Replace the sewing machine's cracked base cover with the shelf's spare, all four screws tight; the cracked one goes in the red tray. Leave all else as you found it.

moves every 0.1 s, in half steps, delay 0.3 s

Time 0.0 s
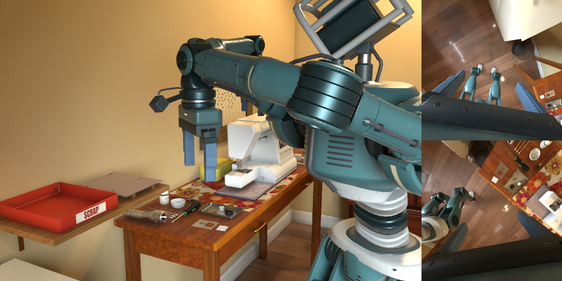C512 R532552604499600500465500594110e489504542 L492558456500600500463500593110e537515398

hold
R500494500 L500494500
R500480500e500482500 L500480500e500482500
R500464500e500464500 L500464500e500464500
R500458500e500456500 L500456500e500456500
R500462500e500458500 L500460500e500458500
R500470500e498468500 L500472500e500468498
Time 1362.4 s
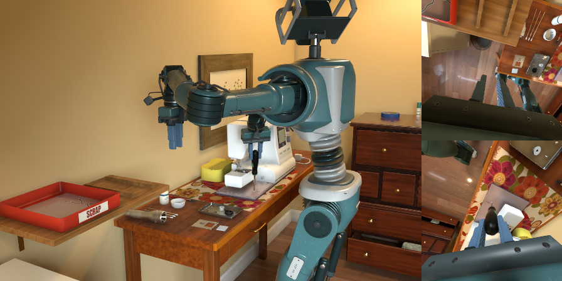C512 R541609680500596526400502493025e582558728 L470573573500600501547500588024e494531503

R502498500500416476500e485460509
R502498500499398472500e481446512
R502498502499396470500
R502498502499396470500
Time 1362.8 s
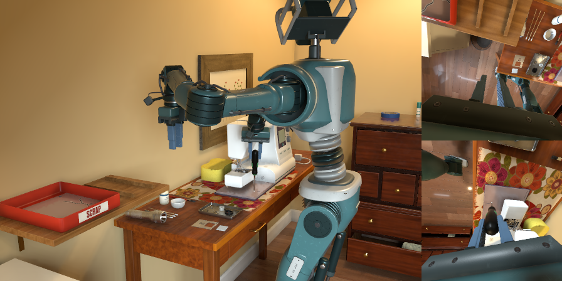C512 R541609680500597526400499506025e583559728 L470573573500600501547500588024e494531503

R500500502499394472500
R500500500497394472500e492472503
R500498500497394472500
R498500500497394472500
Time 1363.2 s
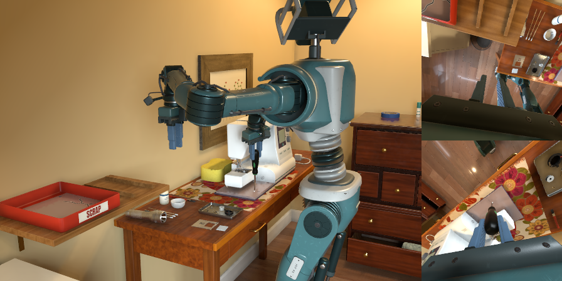C512 R542609680501596526434520428025e579549730 L470573573500600501547500588024e494531503

R498500502499394472500
R500498502499394472500
R500498502497394470500e492474499
R498498502499394470500
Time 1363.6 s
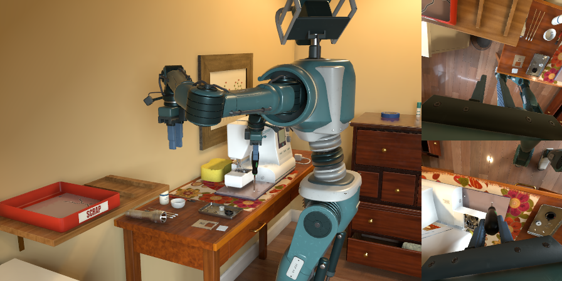C512 R541609680501597526510526404025e578544730 L470573573500600501547500588024e494531503

R498500500499394472500
R498500500497394472500
R498500500497394472500e489474495
R498498500499394472500
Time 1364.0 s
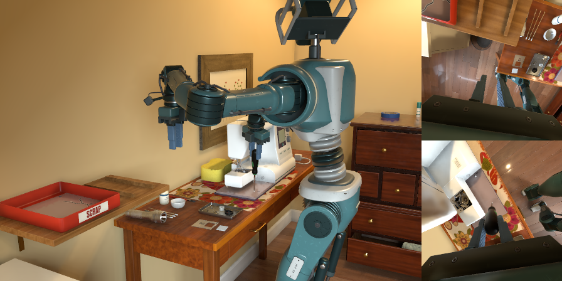C512 R541608681501597526580515442025e576539730 L470573573500600501547500588024e494531503

R498498498499394470500e492490497
R498500498499394470500
R498500500499394472500
R498500500499394472500
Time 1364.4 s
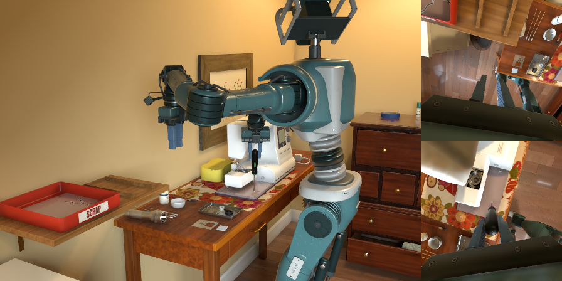C512 R541608681501597526598495518025e574535730 L470573573500600501547500588024e494531503

R500500498499394470500
R498500498499394470500e485472493
R500500498497394470500
R500500498497394470500
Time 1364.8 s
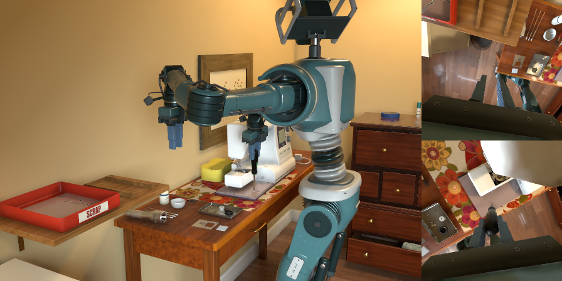C512 R541608680501597526553477582025e573532729 L470573573500600501547500588024e494531503

R500500498499394472500
R500500498499394472500
R502500498500402474500
R502504500499438484500
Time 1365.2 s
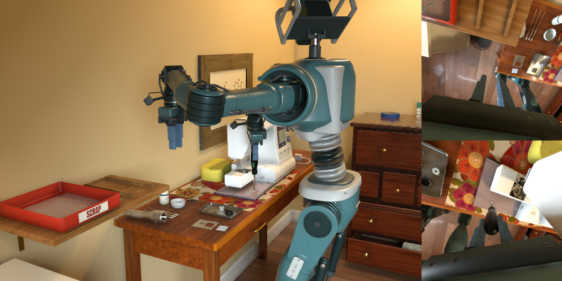C512 R540609680501597526473476593025e570527728 L470573573500600500547500588024e494531503

R500506502499478494500
hold
hold
R500504502
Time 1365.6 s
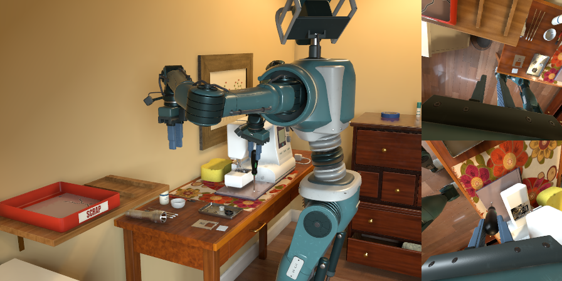C512 R541609680501597526424484562025e569524727 L470573573500600501547500588024e494531503

hold
R500504502500508502500
R500504502501544512500
R500504502500586524500e509516505
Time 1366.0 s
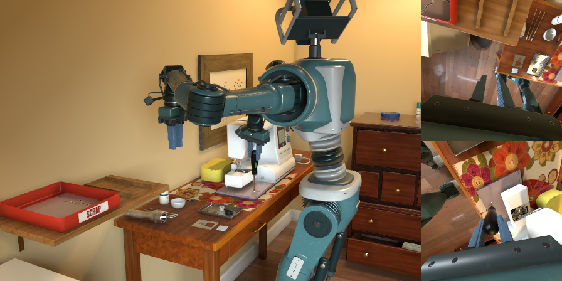C512 R541609680501597526423484562025e569524727 L470573573500600501547500588024e494531503

R500504502501604530500
R500504502501608530500
R500504504501608530500
R500504504501608530500
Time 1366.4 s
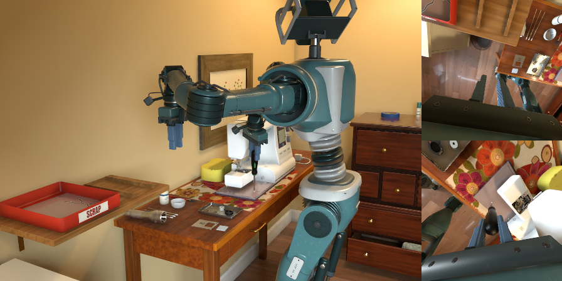C512 R541609680501597526467476591025e570527728 L470573573500600501547500588024e494531503

R502504504501610530500
R502504504501610530500e513518507
R502504504501608530500
R502504502501608528500
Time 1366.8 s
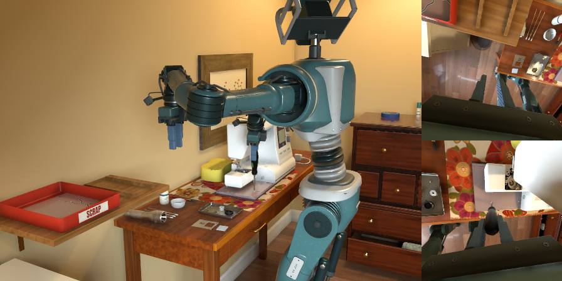C512 R541609680501596526547476585025e573533729 L470573573500600501547500588024e494531503

R502504502501608528500
R502506502501610530500
R504506502499610530500
R504504502499608530500e514520503
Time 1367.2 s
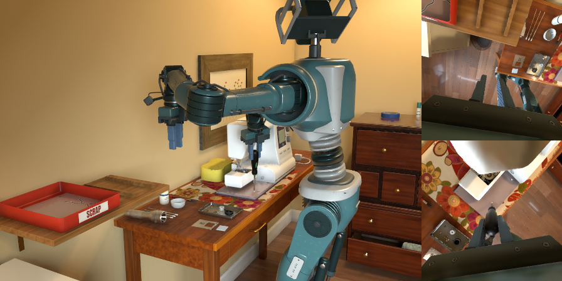C512 R541609680501596527597492524025e575537730 L470573573500600501547500588024e494531503

R502506502501608530500
R502506500501608528500
R502506500501608528500
R502506500499608530500
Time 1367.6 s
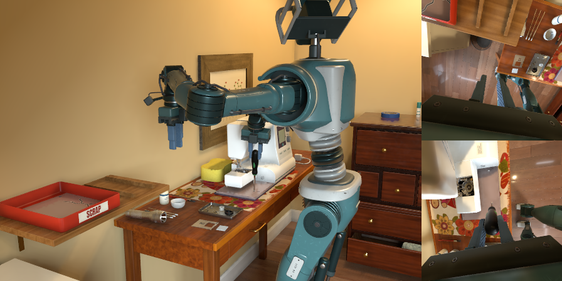C512 R541609680500596526584514448025e577542730 L470573573500600501547500588024e494531503

R502506500499610530500e512522501
R500506500499610530500
R500506500501608528500
R500506500501608528500
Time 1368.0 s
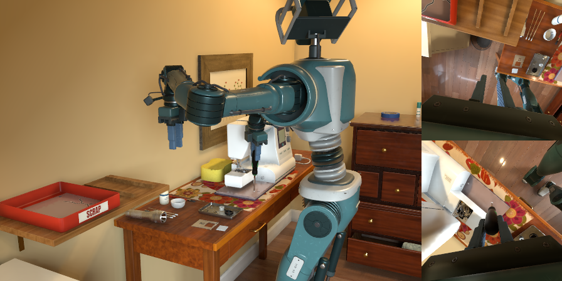C512 R542609680500596526517526405025e579547730 L470573573500600501547500588024e494531503

R500506500501610530500
R500506500501610530500e512524499
R500506502501608528500
R500506502499608528500
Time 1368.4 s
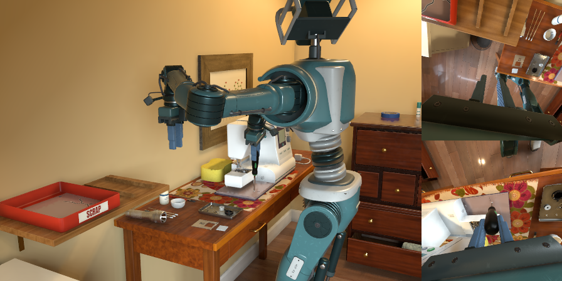C512 R541609680501596527438521424025e580553729 L470573573500600501547500588024e494531503

R500506502501608530500
R500504502500602526500
R500500502499566516500e506512497
R500498502498518504500
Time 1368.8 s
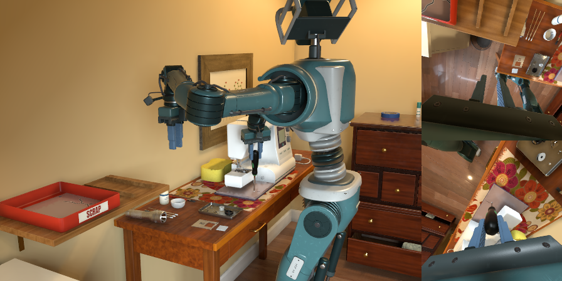C512 R541609680500596526402505482025e582557728 L470573573500600501547500588024e494531503

R502498500499462488500
R502498500500418476500e485464507
R502498500499398472500e483450512
R502498502499394470500
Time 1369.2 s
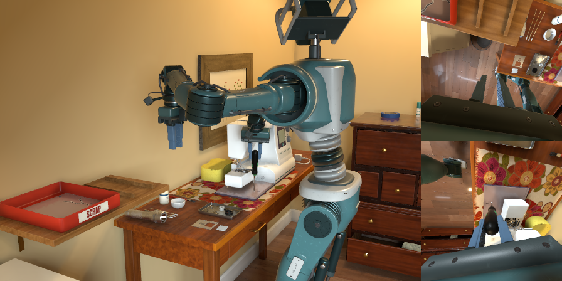C512 R541609680500597526400499507025e583559728 L470573573500600501547500588024e494531503

R502500502499394470500
R502500502497394472500
R500500500497394472500e494472505
R500498502499394470500
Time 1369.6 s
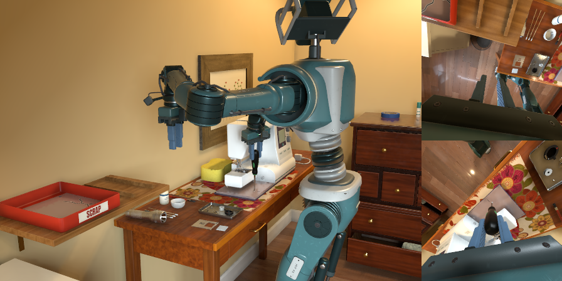C512 R541609680501597526420516442025e580552729 L470573573500600501547500588024e494531503

R500498502499394470500
R500500502497394472500
R500500502497394472500
R498498502499394472500e490474499
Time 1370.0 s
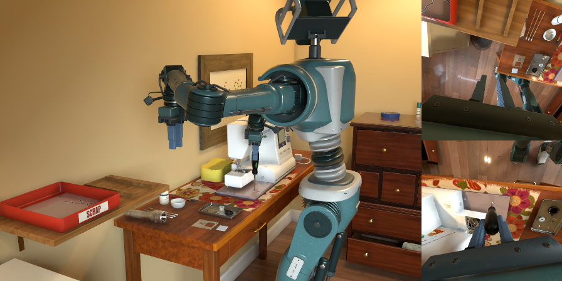C512 R542609680501597526500526403025e578545730 L470573573500600501547500588024e494531503

R498498500499394472500
R498500500499394470500
R498500500499394470500
R498498500497394472500e489474495
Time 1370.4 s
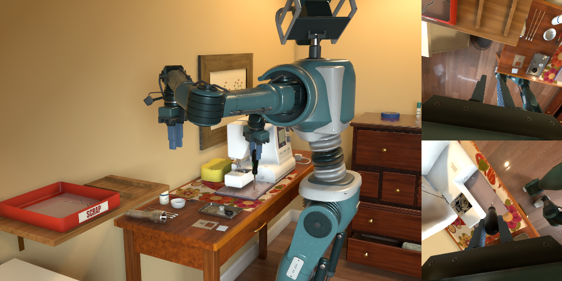C512 R541609681500597526566519428025e577542730 L470573573500600500547500588024e494531503

R498498500497394472500
R498500500499394470500e494490499
R498500500499394470500
R498500498499394472500
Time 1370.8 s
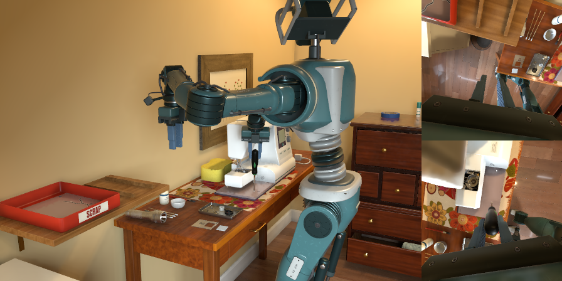C512 R541608681500597526600500498025e575537730 L470573573500600501547500588024e494531503

R498500498499394472500
R500500498499394470500
R500500498499396470500e488476495
R500500498497394472500
